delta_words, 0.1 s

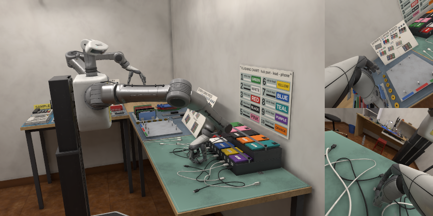R 158 622 1281, 7 99 -13, -99 6 -12, 0, tips 18 40 122, 19 62 122, 7 47 69, -11 45 62. L -211 301 1991, 0 100 0, -97 0 -24, 104, tips 9 10 133, 25 -112 135, 6 -113 135, -11 -113 131. Base. Camera 633, -1 24 97, 100 5 0

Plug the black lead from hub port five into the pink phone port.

R left 4 down 2 near 4 cw 7t500507497i501494498m500501499r500500499 L right 0 tipaway 0 B500500500
